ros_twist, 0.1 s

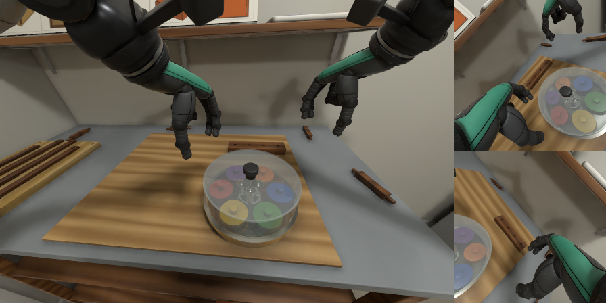R 572 -158 190, 1 0 -100, 94 34 1, 71, tips 15 4 124, 24 90 125, 6 89 125, -10 40 66, -22 39 59. L 484 88 189, 0 -1 -100, -94 34 0, 67, tips 15 -6 125, 24 -88 126, 6 -88 125, -10 -40 66, -22 -39 59. Base. Camera 249 10 330, 81 10 -58, 10 -99 -4

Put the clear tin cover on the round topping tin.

right_twist: {linear: {x: 0.000, y: 0.000, z: 0.000}, angular: {x: 0.00, y: 0.00, z: 0.00}}
right_gripper: {position: 0.071}
right_thumb: {thumb_x: 0.000, thumb_y: 0.000, thumb_z: 0.000}
right_index: {index_x: 0.000, index_y: 0.000, index_z: 0.000}
right_middle: {middle_x: 0.000, middle_y: 0.000, middle_z: 0.000}
right_ring: {ring_x: 0.000, ring_y: 0.000, ring_z: 0.000}
right_little: {little_x: 0.000, little_y: 0.000, little_z: 0.000}
left_twist: {linear: {x: 0.001, y: 0.041, z: 0.014}, angular: {x: -0.01, y: -0.03, z: 0.00}}
left_gripper: {position: 0.068}
left_thumb: {thumb_x: 0.000, thumb_y: 0.000, thumb_z: 0.000}
left_index: {index_x: 0.000, index_y: 0.000, index_z: 0.000}
left_middle: {middle_x: 0.000, middle_y: 0.000, middle_z: 0.000}
left_ring: {ring_x: 0.000, ring_y: 0.000, ring_z: 0.000}
left_little: {little_x: 0.000, little_y: 0.000, little_z: 0.000}
cmd_vel: {linear: {x: 0.000, y: 0.000}, angular: {z: 0.00}}
